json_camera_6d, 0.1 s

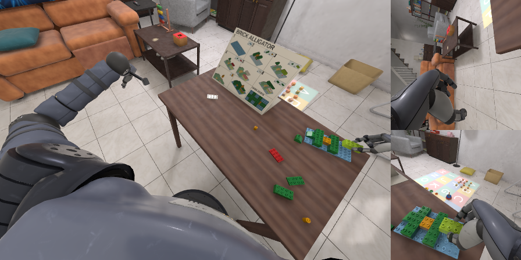R 694 66 562, -40 24 89, 54 -72 44, 14, tips 16 27 124, 15 67 125, 7 45 63, -10 43 56, -22 42 51. L -350 -248 668, -56 35 75, -20 83 -53, 34, tips 15 -13 124, 15 -80 125, 6 -44 74, -10 -40 66, -21 -39 59. Base. Camera 573, 0 -54 -84
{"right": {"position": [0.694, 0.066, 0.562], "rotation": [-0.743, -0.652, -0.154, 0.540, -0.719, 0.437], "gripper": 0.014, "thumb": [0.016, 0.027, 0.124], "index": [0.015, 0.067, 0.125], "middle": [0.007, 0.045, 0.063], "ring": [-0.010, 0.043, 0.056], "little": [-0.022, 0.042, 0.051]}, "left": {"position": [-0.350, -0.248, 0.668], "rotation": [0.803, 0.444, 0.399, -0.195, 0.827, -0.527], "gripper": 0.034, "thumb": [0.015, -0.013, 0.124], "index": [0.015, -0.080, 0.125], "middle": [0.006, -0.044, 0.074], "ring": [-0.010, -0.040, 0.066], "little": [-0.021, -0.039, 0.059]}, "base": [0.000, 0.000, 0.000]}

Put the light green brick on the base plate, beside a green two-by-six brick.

{"right": {"position": [0.697, 0.071, 0.568], "rotation": [-0.743, -0.652, -0.149, 0.543, -0.718, 0.435], "gripper": 0.000, "thumb": [0.018, 0.058, 0.111], "index": [0.021, 0.035, 0.111], "middle": [0.007, 0.045, 0.063], "ring": [-0.010, 0.042, 0.056], "little": [-0.021, 0.042, 0.051]}, "left": {"position": [-0.350, -0.248, 0.668], "rotation": [0.803, 0.443, 0.398, -0.195, 0.827, -0.528], "gripper": 0.034, "thumb": [0.015, -0.013, 0.124], "index": [0.015, -0.080, 0.125], "middle": [0.007, -0.044, 0.074], "ring": [-0.010, -0.040, 0.066], "little": [-0.022, -0.039, 0.060]}, "base": [0.000, 0.000, 0.000]}
